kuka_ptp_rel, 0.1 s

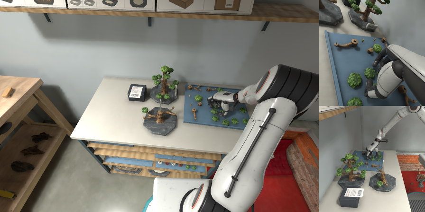R joints 32 41 96 43 49 -122, 642 -207 23, 0 0 -100, 82 57 0, 29, tips 22 31 157, 23 102 158, 9 61 105, -14 57 94, -30 56 84. Torso joints 573. Base. Camera 20 157 786, 65 2 -76, 3 -100 0

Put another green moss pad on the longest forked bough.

PTP_REL {A1 0.06, A2 0.55, A3 -0.16, A4 0.42, A5 -0.21, A6 -0.48}
GRIP(29.0)
